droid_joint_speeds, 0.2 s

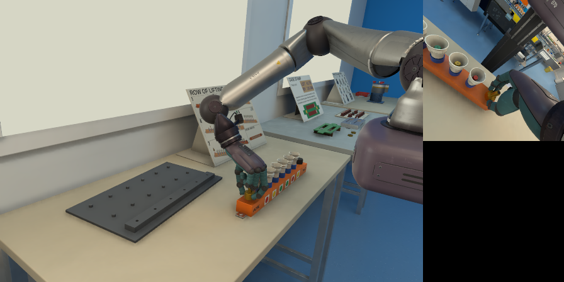R joints 39 80 56 96 125 -83 38, 399 -13 57, 0 0 -100, -100 -5 0, 21, tips 14 30 124, 24 66 125, 6 66 125, -10 40 66, -21 39 59. Torso joints 848. Base. Camera 96 671 418, 51 -81 -29, -84 -55 6

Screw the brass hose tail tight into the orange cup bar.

[0.59, 0.02, 0.04, 0.12, 0.51, 0.74, 1.12, 0.96, 0.007, 0.067, -0.036, -0.004, -0.030, -0.011, -0.001, -0.028, -0.017, 0.000, 0.000, 0.000, 0.000, 0.000, -0.006, -0.001, 0.000, 0.000, 0.00]
